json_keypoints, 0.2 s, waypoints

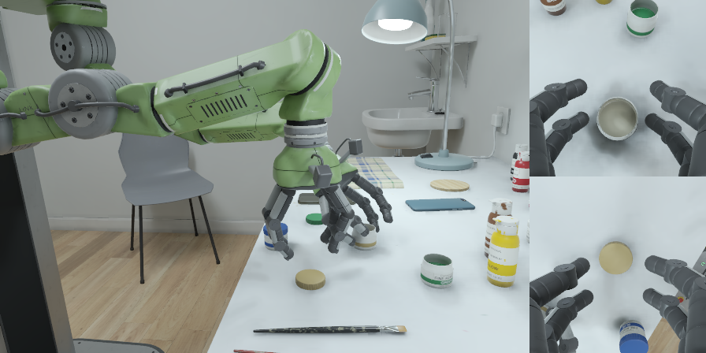R 656 -187 65, 0 0 -100, -94 -34 0, 51, tips 18 -34 146, 18 34 147, -18 34 146, -18 -34 146. L 756 -61 39, 55 -43 -72, -61 -79 0, 59, tips 19 38 146, 18 -37 146, -18 -37 146, -18 37 146. Camera 692 -710 309, -17 95 -26, 98 17 -5
{"right": {"points": [656.9, -187.3, 185.2, 690.1, -175.1, 65.1, 622.8, -199.3, 65.3], "thumb": [18.1, -33.7, 146.4], "index": [18.4, 33.8, 146.6], "middle": [-18.4, 33.7, 146.5], "ring": [-18.4, -33.8, 146.4]}, "left": {"points": [690.0, -9.5, 125.2, 732.0, -91.8, 39.1, 780.3, -29.7, 39.2], "thumb": [18.7, 37.7, 146.4], "index": [18.4, -37.1, 146.4], "middle": [-18.4, -37.5, 146.4], "ring": [-18.4, 37.1, 146.3]}}

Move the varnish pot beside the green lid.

{"right": {"points": [656.3, -188.0, 185.2, 689.7, -176.2, 65.2, 622.5, -199.8, 65.3], "thumb": [18.1, -33.9, 146.4], "index": [18.4, 34.1, 146.7], "middle": [-18.4, 34.0, 146.5], "ring": [-18.4, -34.1, 146.1]}, "left": {"points": [689.9, -9.6, 124.8, 740.3, -81.4, 39.0, 772.2, -40.4, 39.1], "thumb": [18.7, 22.9, 146.5], "index": [18.4, -22.8, 146.5], "middle": [-18.4, -23.2, 146.5], "ring": [-18.4, 22.8, 146.4]}}
